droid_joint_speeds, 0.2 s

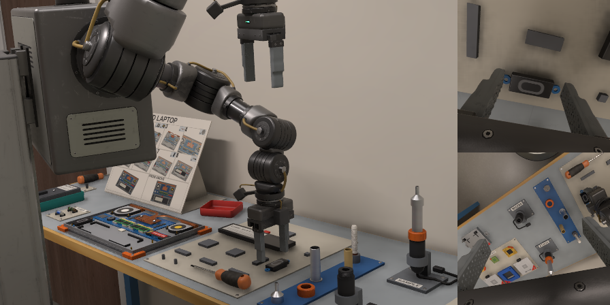R joints 153 13 -126 128 -38 38 -156, 369 -114 1291, 0 0 -100, 0 100 0, 110. L joints 68 14 -103 82 -69 -18 87, 477 112 845, 0 0 -100, 94 34 0, 68. Torso joints 877. Base. Camera -189 -1300 1457, 37 90 -23, 92 -39 -6

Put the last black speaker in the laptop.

[0.00, 0.01, 0.00, 0.00, 0.00, 0.00, 0.00, 0.00, -0.09, -0.03, -0.04, -0.15, 0.11, -0.02, -0.12, 0.38, 0.000, 0.000, 0.000, 0.00]
